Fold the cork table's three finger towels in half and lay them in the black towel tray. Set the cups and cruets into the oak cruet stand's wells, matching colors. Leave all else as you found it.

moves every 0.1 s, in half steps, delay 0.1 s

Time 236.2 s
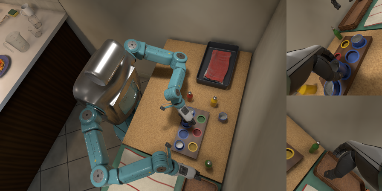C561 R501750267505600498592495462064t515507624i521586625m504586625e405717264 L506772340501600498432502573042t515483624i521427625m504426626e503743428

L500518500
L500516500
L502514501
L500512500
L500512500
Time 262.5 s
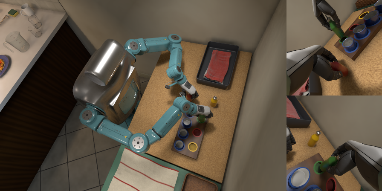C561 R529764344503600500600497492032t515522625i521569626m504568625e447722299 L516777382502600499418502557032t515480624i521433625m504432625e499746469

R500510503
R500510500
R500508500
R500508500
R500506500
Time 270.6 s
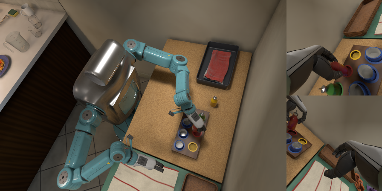C561 R460740276516598493590483461060t515509625i521584625m504584625e365715261 L518761326502600498434502575032t516479624i521433625m504432625e503734416

R500500500 L508518491
L505516494
L501514498
L500512500
L502510501
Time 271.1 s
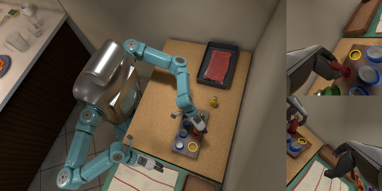C561 R460740276516598493590483461060t515509625i521584625m504584625e364715261 L520766324501600498435502576032t516479624i521433625m504432625e502736415

L502508501
L500506500
L500504500
L500504500
L500504500
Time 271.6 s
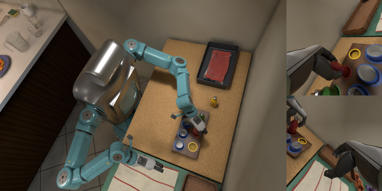C561 R460740276516598493590483461060t515509625i521584625m504584625e364715261 L520768324501600498435502576032t516479624i521433625m504432625e501737415

hold
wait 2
L500500500
L500502500
L500506500
L500508500
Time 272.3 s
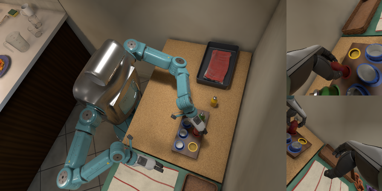C561 R460740276516598493590483461060t515509625i521584625m504584625e364715261 L520768324501600498435502576032t516479624i521433625m504432625e501738415

L500512500
L500514500
L500514500
L500512500
L500512500
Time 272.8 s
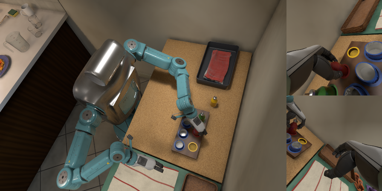C561 R460740276516598493590483461060t515509625i521584625m504584625e364715261 L520772324501600498435502576032t516479624i521433625m504432625e501740415

L500510500
L500508500
hold
L500502500
hold
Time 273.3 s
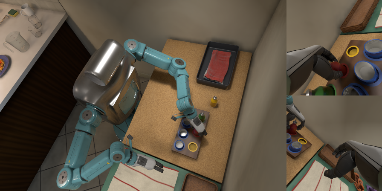C561 R460740276516598493590483461060t515509625i521584625m504584625e364715261 L520774324501600498435502576032t516479624i521433625m504432625e500741416

hold
Lt500490498i500505499m500504499
Lt500497500i500502500m500502500
Lt500501500i500499500m500499500
Lt500501500i500499500m500499500
Lt500502500i500498500m500498500
Lt500502500i500498500m500497500
Lt500505500i500493500m500493500
Lt500509500i500487500m500488500
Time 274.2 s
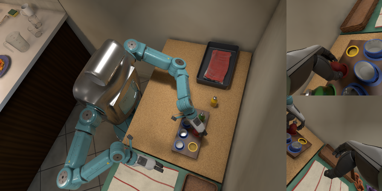C561 R460740276516598493590483461060t515509625i521584625m504584625e364715261 L520774324501600498435502576038t516482625i522430626m503429626e500741416

Lt500509500i500487500m501488500
Lt500505500
hold
hold
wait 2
L500492500
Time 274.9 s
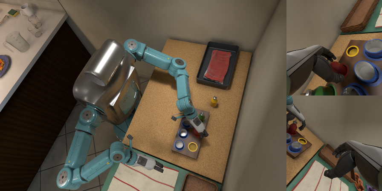C561 R460740276516598493590483461060t515509625i521584625m504584625e364715261 L520774324501600498435502576060t515491625i522416626m504415626e500741416

L500484500
L498474499
L498468499
L500460500
L502452501
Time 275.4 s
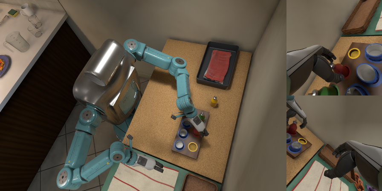C561 R460740276516598493590483461060t515509625i521584625m504584625e364715261 L520768324501600498435502576060t515491625i522416626m504415626e501739415

L503448505
L507446511501498498500
L515448523500494500500e512468513
L524454536500492500500
L528468544500490500500
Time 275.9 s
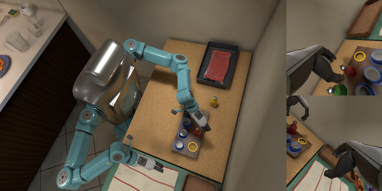C561 R460740276516598493590482461060t515509625i521584625m504584625e364714261 L522754328502600498432503574060t515491625i522416626m504415626e503731415

L529484546500490500500
L532492548500490500500
L536494554500490500500
L536496554500490500500
L536498554502488501500
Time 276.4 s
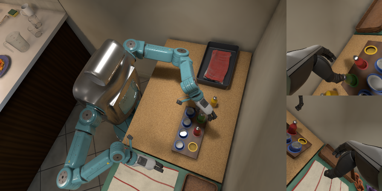C561 R460740276516598493590483461060t515509625i521584625m504584625e364714261 L531750341502600498426503567060t515491625i522416626m504415626e506730425

L539500554502490501500
L539502554500490500500
L539508554500490500500e504500545
L540512555500490500500
L539516554500492500500
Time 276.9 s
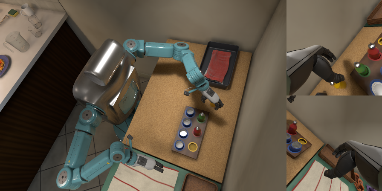C561 R460740276516598493590482461060t515509625i521584625m504584625e364714261 L542751356502600498420503559060t515491625i522416626m504415626e508731437

L535520548500492500500
L530524541501494498500
L523530535501496498500
L518542528500496500500
L515554523500496500500
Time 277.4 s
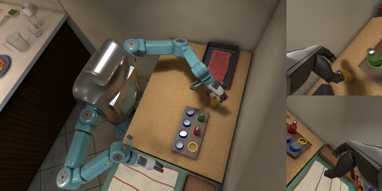C561 R460740276516598493590483461060t515509625i521584625m504584625e364714261 L550758367502600498416503555060t515491625i522416626m504415626e507734447

L508556515
L503550505
L502542501
L500534500
L500526500
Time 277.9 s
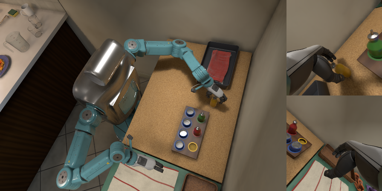C561 R460740276516598493590483461060t515509625i521584625m504584625e364714261 L551771370502600499416503554060t515491625i522416626m504415626e505740451

L500522500
L500518500
L498514499
L500512500
L500510500
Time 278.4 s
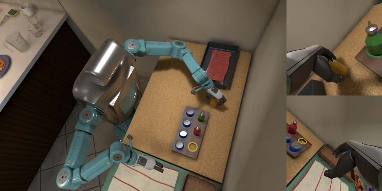C561 R460740276516598493590483461060t515509625i521584625m504584625e364714261 L551776370503600499416503554060t515491625i522416626m504415626e504743451

hold
hold
hold
Lt500494500i500504500m500505500
L500500500
Lt500494500i500504500m500505500
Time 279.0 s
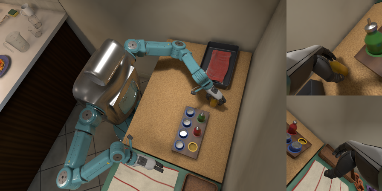C561 R460740276516598493590483461060t515509625i521584625m504584625e364714261 L551777370502600499416503554055t516488625i522418626m504418626e504743451

Lt500496500i500505500m500506500
Lt500496500i500505500m500506500
Lt499496500i500505500m500506500
Lt499496500i500506500m500506500
Lt500496500i500506500m500506500
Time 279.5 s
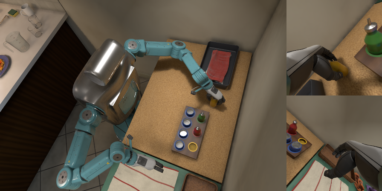C561 R460740276516598493590483461060t515509625i521584625m504584625e364714261 L551777370502600499416503554041t515481625i521425626m504427626e504743451

Lt500495500i500506500m500506500
Lt500499500i500507500m500501500
Li500507499m500500499
Lt500495499i499503499m500503499
Lt501488498i499504499m500505499
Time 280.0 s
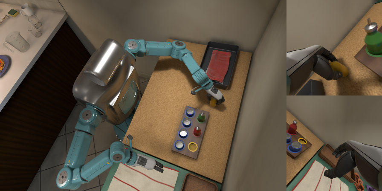C561 R460740276516598493590483461060t515509625i521584625m504584625e364714261 L551777370502600499416503554034t515481625i522433626m504430626e504743451

Lt501489498
Lt501489498i500505499
Lt501489498i500506498
Lm500505498
hold
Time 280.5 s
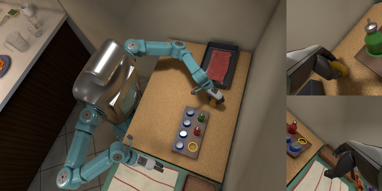C561 R460740276516598493590483461060t515509625i521584625m504584625e364714261 L551777370502600499416503554032t515479625i521432626m504431626e504743451

Lt500489498
L500496500
L500488500e506488502
L500478500
L500470500
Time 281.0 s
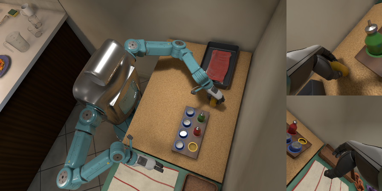C561 R460740276516598493590483461060t515509625i521584625m504584625e364714261 L551776370502600499416503553032t515479625i521432625m504431625e504742451

L500462497
L500456494t500488498i500506499
L499450486t500486497i500507498m500505498
L498448472500502500500t500485497i499508498m500506498
L495450459500504500500
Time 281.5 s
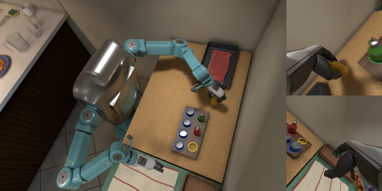C561 R460740276516598493590483461060t515509625i521584625m504584625e364715261 L551765368503600498416503554032t515479625i522433625m504431625e506738449

L493458452500506500500
L490468450500506500500
L487474450500506500500
L484478447500508500500
L481482442500508500500
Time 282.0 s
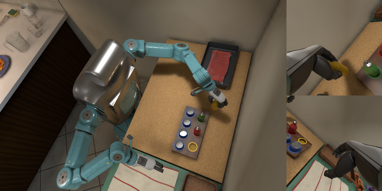C561 R460740276516598493590483461060t515509625i521584625m504584625e364715261 L549755355502600499419503558032t515479625i521433625m504431625e508732437

L479484441500508500500
L477488441500508500500
L475492442498510499500e493484455
L474496444498510499500
L474498444500508500500
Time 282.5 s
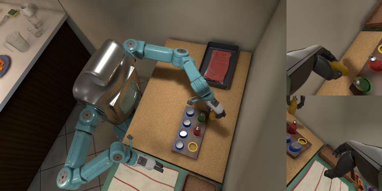C561 R460740276516598493590483461060t515509625i521584625m504584625e364714261 L543752339502600498424503565032t515479625i521433625m504431625e506729424

L472500443500508500500
L471498444498508499500
L471498447498508499500
L473498446500510500500
L473500446500510500500
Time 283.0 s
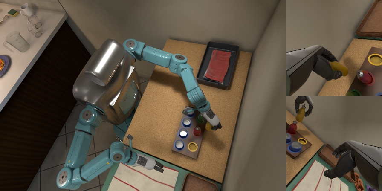C561 R460740276516598493590483461060t515509625i521584625m504584625e364714261 L535752324502600498429503571032t515479625i521433625m504431625e502726411

L469502447500508500500
L464504449500508500500e481480463
L459506452498508499500e486474470
L454510456498508499500e487474478
L450514463500508500500e487480481
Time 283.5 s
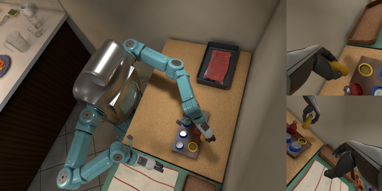C561 R460740276516598493590483461060t515509625i521584625m504584625e364715261 L525753310502600498435503576032t515479625i521433625m504431625e497722401

L452518470500508500500e490486484
L458522478500506500500e494492492
L463526487499504502500e498496499
L471528494e502496501
L480530499500502500500e503500503
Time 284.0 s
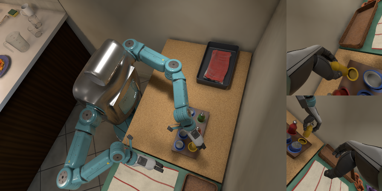C561 R460740276516598493590482461060t515509625i521584625m504584625e364714261 L514759304502600498440503580032t515479625i521433625m504431625e494718397

L487526500
L494520500
L497516500
L500514500
L500512500
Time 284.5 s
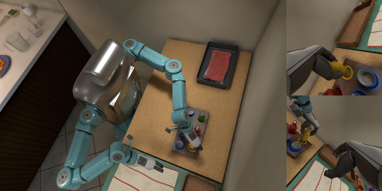C561 R460740276516598493590483461060t515509625i521584625m504584625e364714261 L511766303502600498440503580032t515479625i521433625m504431625e495720398

L500510500
L500506500
L500506500
L500504500
hold
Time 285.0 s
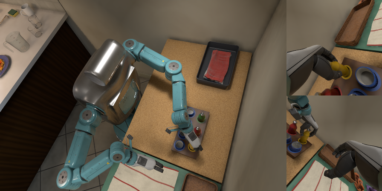C561 R460740276516598493590483461060t515509625i521584625m504584625e364714261 L511768303502600498440503580032t515479625i521433625m504431625e495722398

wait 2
L500502500
L500504500
L500508500
L500510500
L500512500
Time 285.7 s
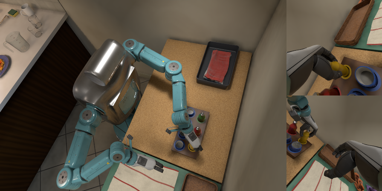C561 R460740276516598493590483461060t515509625i521584625m504584625e364714261 L511770303502600498440503580032t515479625i521433625m504431625e495722398

L500512500
L500512500
L500512500
L500512500
L498508499
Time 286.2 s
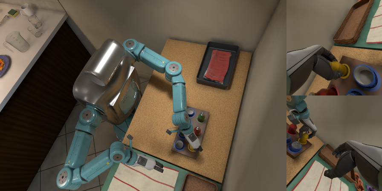C561 R460740276516598493590483461060t515509625i521584625m504584625e364714261 L511773303502600498440503580032t515479625i521433625m504431625e494724398

L498506499
L500504500
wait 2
Lt500493499i500504499m500503499
Lt499500500i500501500m500501500
Lt500501500i500499500m500499500
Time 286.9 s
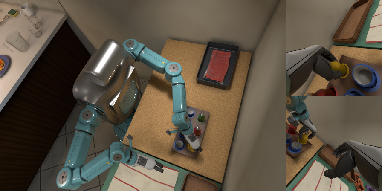C561 R460740276516598493590483461060t515509625i521584625m504584625e364714261 L511774303502600498440503580032t515479625i521432625m504431625e494725397

Lt500501500i500498500m500498500
Lt500502500i500497500m500497500
Lt500502500i500497500m500497500
Lt500507500i500491500m500491500
Lt500512500i500486500m500487500
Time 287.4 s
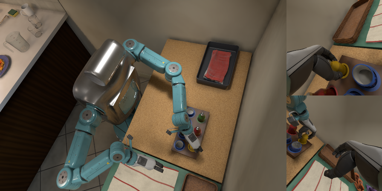C561 R460740276516598493590483461060t515509625i521584625m504584625e364714261 L511774303502600498440503580040t515482625i521428625m504427626e494725397

Lt500509500
hold
hold
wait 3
L500494500
L500484500t501499500
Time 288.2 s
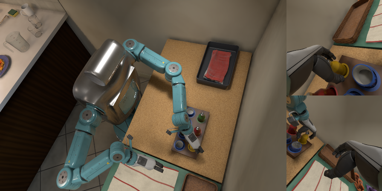C561 R460740276516598493590483461060t515509625i521584625m504584625e364714261 L511774303502600498440503580062t515492625i521415625m504415625e494725397

L500474500
L500466500
L500458500
L499452502e503468500
L497446503e503458503
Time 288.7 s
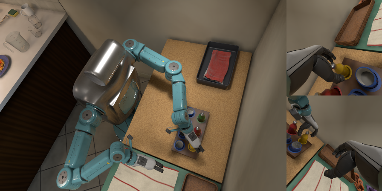C561 R460740276516598493590483461060t515509625i521584625m504584625e364714261 L511767303502600498440503580062t515492625i521415625m504415625e494722397

L498440509500498500500e506456508
L492438522498496499500
L485440537497494497500
L483452545497494497500
L484468550497494497500
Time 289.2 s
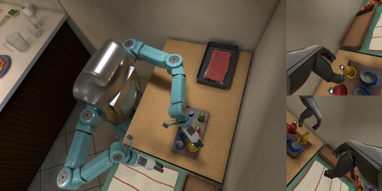C561 R460740276516598493590483461060t515509625i521584625m504584625e364715261 L509751308503600496438505578062t515492625i521415625m504415625e498711402

L486478557497492497500
L486482564497492497500
L486486569497492497500
L486488572497490497500e521488559
L489488575497490497500e518488562
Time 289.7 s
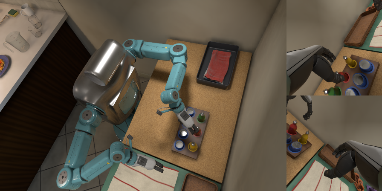C561 R460740276516598493590482461060t515509625i521584625m504584625e364715261 L505744324507600493433510574062t515492625i521415625m504415625e505709416

L491490576498490499500e515490563
L494492576498490499500
L498494574500490497500
L503492571500490497500
L506492568500490500500
